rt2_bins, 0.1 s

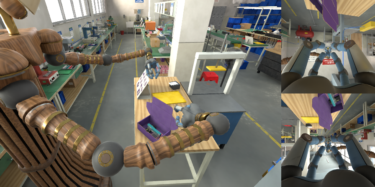R 828 -259 488, -1 84 -54, -70 38 60, 37, tips 0 -28 179, 28 -1 179, 0 28 178, -28 0 179. L 827 263 489, 0 -84 -54, 70 39 -60, 35, tips 0 27 179, 27 0 179, 0 -27 179, -27 0 179. Base. Camera 468 -795 1019, 18 82 -54, 98 -21 0

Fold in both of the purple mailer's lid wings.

0 128 128 128 128 128 128 207 128 128 128 128 128 128 128 128 128 128 128 128 128 128 128 128 128 128 209 128 128 128 128 128 128 128 128 128 128 128 128 132 106 137
